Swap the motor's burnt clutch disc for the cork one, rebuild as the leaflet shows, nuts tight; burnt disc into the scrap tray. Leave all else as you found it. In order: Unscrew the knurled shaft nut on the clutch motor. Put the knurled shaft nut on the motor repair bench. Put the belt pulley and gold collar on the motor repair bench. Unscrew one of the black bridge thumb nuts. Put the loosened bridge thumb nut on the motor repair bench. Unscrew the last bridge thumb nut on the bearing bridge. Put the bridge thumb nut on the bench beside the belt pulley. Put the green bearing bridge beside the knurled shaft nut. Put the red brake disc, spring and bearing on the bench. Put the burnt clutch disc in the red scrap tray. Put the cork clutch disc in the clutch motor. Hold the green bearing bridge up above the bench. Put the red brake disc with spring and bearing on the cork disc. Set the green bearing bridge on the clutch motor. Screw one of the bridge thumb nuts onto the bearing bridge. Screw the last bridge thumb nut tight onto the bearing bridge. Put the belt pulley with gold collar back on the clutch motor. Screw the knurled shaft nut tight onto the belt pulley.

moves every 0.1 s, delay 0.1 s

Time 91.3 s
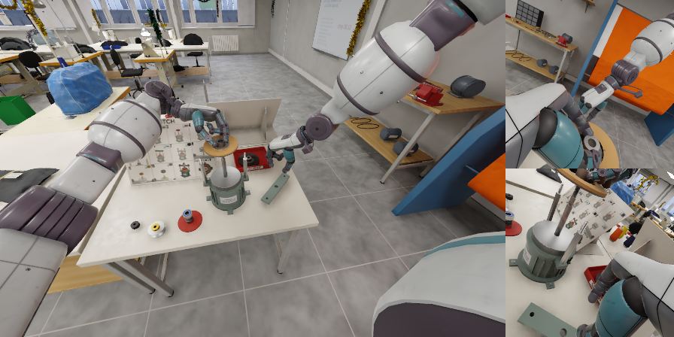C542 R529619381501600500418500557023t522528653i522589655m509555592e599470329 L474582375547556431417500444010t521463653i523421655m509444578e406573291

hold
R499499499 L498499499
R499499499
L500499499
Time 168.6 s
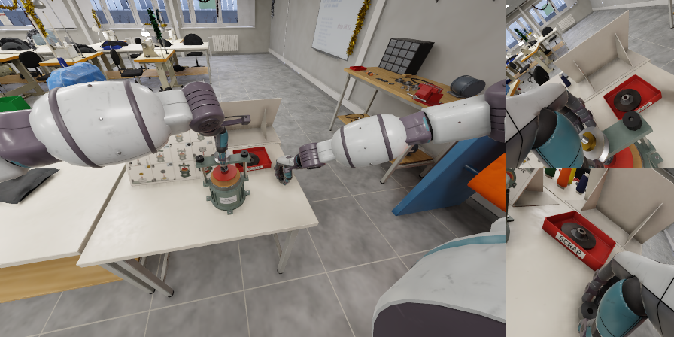C542 R538652396499600500462499593025t522536653i533581654m509582654e636533331 L474596374500600501517501401052t522479653i534407654m509407654e383537280

R500489500 Lt500501500i500499500m500499500
R500478500 L500501500i500499500
R499469500 Lt500505500i500495500m500495500
R497464499 L500498499t500508500i500491500m500491500
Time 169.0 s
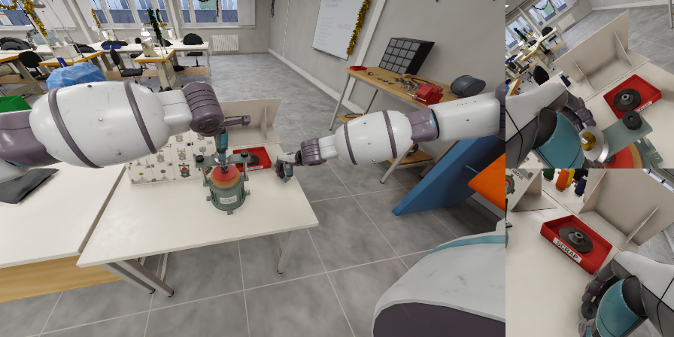C542 R539646396499600500463499593025t522536653i533581654m509582654e637532329 L474596374500600500517500401054t522480653i534406654m509405654e383537280

R492458497 L500489500t500506500i500493500m500493500
R485453495 L499478500t500503500
R479451493 L496472499e498482497
R475451491e495485503 L490473496e493483493
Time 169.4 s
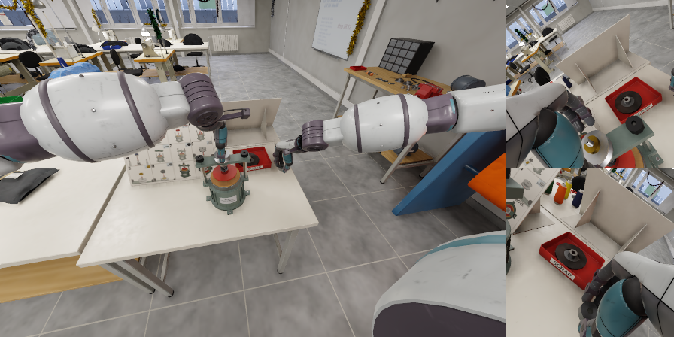C542 R533625394499600501463499593025t522536653i533581654m509582654e641526325 L474589373500600501517501401068t521487653i534398654m509398654e382533279

R472452490e491483506 L476477493e484486484
R470454490e487480509 L461483489t500499500e474492474
R467455489e483476511 L451487486e469496467
R466456489e479473512 L448493484e468500463
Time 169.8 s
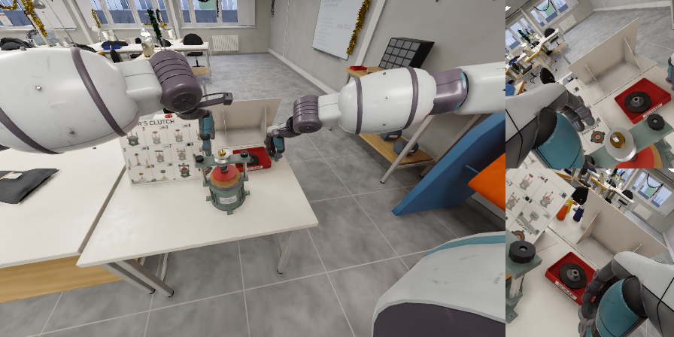C542 R521605390499600501463499593025t522536653i533581654m509582654e636518328 L459581369500600501517501401068t521486653i534398654m509398654e373529269

R465458488499500499500e476472513 L447495484e469501461
R464459488 L447496485e471502460
R462462487 L447498485499499500500e474503461
R460464486 L447499485e476503460
